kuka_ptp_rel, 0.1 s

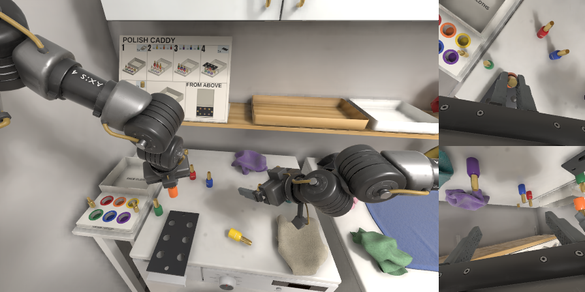R joints 96 37 -99 130 -40 -41 123, 540 -65 173, 64 54 -55, -67 74 -5, 110. L joints 127 16 -126 123 -65 -4 32, 523 196 164, 40 17 -90, 38 -92 0, 15. Torso joints 707. Base. Head 6 34. Camera 138 9 571, 82 8 -57, 10 -100 0

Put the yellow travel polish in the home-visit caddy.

R: PTP_REL {A1 0.83, A2 -0.97, A3 -1.41, A4 0.46, A5 -1.13, A6 4.50, A7 -1.01}
L: PTP_REL {A1 0.01, A2 0.05, A3 -0.01, A4 0.05, A5 0.01, A6 -0.03, A7 0.00}
L: GRIP(12.6)
